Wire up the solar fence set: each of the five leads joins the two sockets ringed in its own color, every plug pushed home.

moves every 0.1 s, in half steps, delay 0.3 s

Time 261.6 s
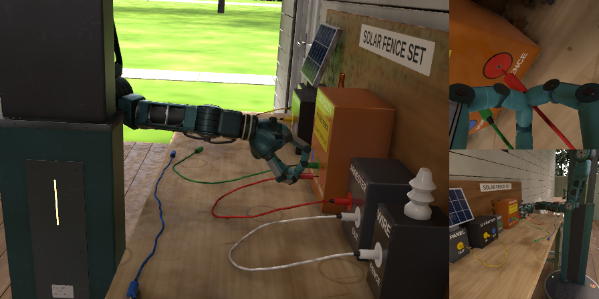C518 R549597504569573500427569500001t500495633i509505637m492505638e435562530

R514500500
R510498500t500508494i483490484m519489483
Rt500510493i481489482m521488480
Rt500511492i479488480m522487478
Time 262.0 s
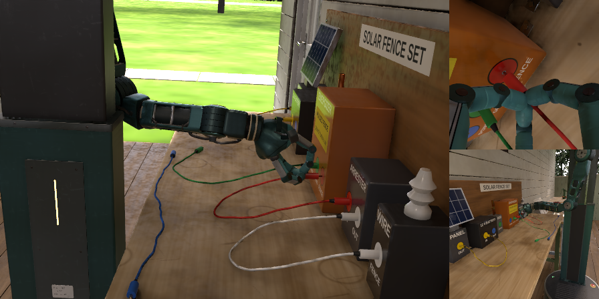C518 R551597505568573500427568500001t500495633i509505637m492505638e438561529

Rt500512491i479488479m523487477
R506500500
R510500498
R516498498
R520496498
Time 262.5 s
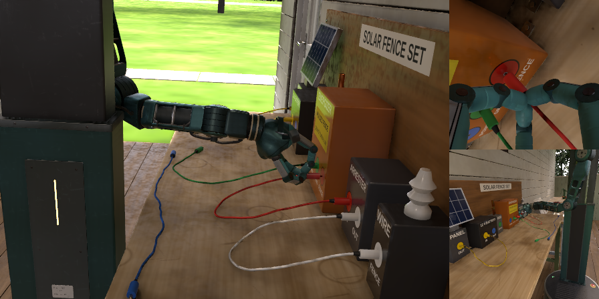C518 R552597505568573500427568500001t500495633i509505637m491505638e439561529

R524496500
R528496499
R530496499
hold
